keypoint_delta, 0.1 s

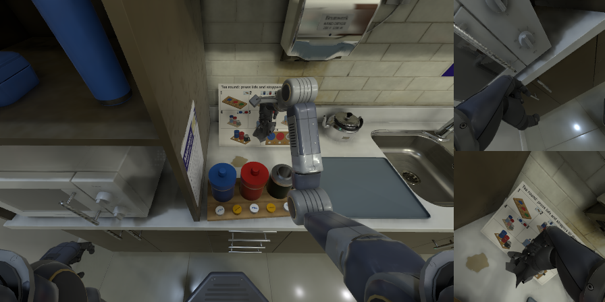R 142 423 523, -2 100 8, -18 -9 98, 0, tips 15 39 125, 22 50 126, 4 50 126, -13 47 122, -28 49 109. L -431 617 88, 0 100 0, 0 0 -100, 29, tips 15 -16 124, 15 -77 125, 6 -43 74, -10 -40 66, -22 -39 59. Base. Head 0 49. Camera 651, 0 75 66, 100 0 0

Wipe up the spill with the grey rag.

R499500500500500500500500500t507545472i495472485m501485491 L499500500501500500501500500t500500500i500500500m500500500r500500500l501499500 B500500500
